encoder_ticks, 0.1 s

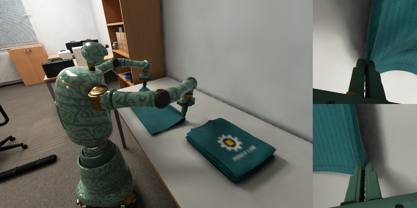R joints 105 42 -96 71 -122 118 -101, 585 -317 60, -22 0 -98, 98 0 -22, 4. L joints 113 41 -108 75 140 -108 -24, 580 304 63, -21 1 -98, -98 0 21, 4. Torso joints 196. Base. Camera 59 -1014 623, 38 79 -48, 88 -47 -9
3247,2526,957,2854,665,3388,897,4,3335,2518,814,2898,3641,814,1772,4,196,0,0,2048

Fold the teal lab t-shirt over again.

3247,2515,951,2831,667,3391,883,0,3329,2509,816,2880,3641,813,1765,1,196,0,0,2048
